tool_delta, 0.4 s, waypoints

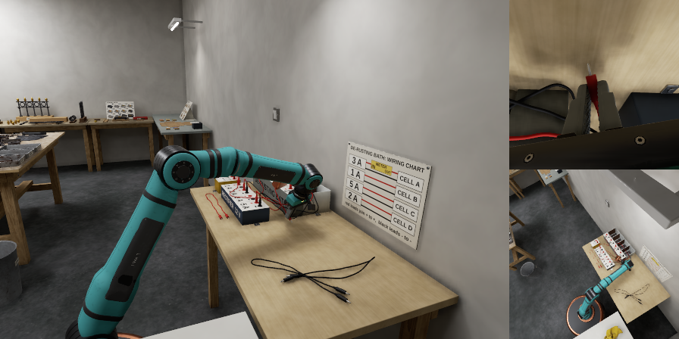R 161 578 1250, -29 90 31, -73 0 -68, 10. Camera 619, 0 28 96, 100 -1 0

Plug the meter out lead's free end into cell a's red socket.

R386487382506517520490
